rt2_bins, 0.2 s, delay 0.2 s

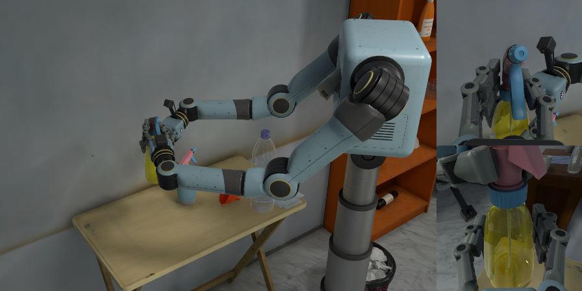R 662 24 366, 34 92 -20, 94 -35 0, 59. L 656 12 448, 44 -87 21, -89 -46 -4, 25. Camera 206 1383 1187, 15 -86 -50, -99 -17 -1

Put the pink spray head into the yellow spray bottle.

0 128 127 128 128 128 128 129 128 128 128 128 128 128 255
